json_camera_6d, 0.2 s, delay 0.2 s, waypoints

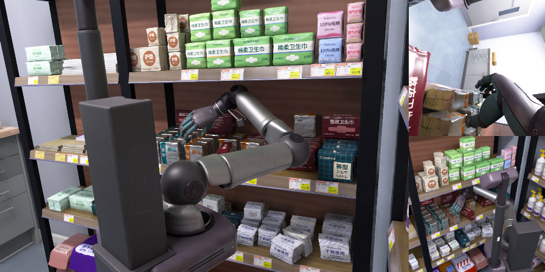R -39 -2 1290, -39 61 69, -82 11 -56, 69, tips 15 5 124, 21 89 126, 4 89 125, -12 89 121, -28 92 108. Base. Camera 1330, -7 -97 -25
{"arm": {"position": [-0.039, -0.002, 1.290], "rotation": [0.419, 0.781, -0.462, -0.820, 0.107, -0.563], "gripper": 0.069, "thumb": [0.015, 0.005, 0.124], "index": [0.021, 0.089, 0.126], "middle": [0.004, 0.089, 0.125], "ring": [-0.012, 0.089, 0.121], "little": [-0.028, 0.092, 0.108]}, "base": [0.000, 0.000, 0.000]}

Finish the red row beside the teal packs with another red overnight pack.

{"arm": {"position": [0.051, -0.003, 1.252], "rotation": [-0.041, 0.768, -0.639, -0.975, -0.171, -0.143], "gripper": 0.069, "thumb": [0.015, 0.005, 0.124], "index": [0.021, 0.089, 0.126], "middle": [0.004, 0.089, 0.125], "ring": [-0.012, 0.090, 0.121], "little": [-0.028, 0.091, 0.108]}, "base": [0.000, 0.000, 0.000]}
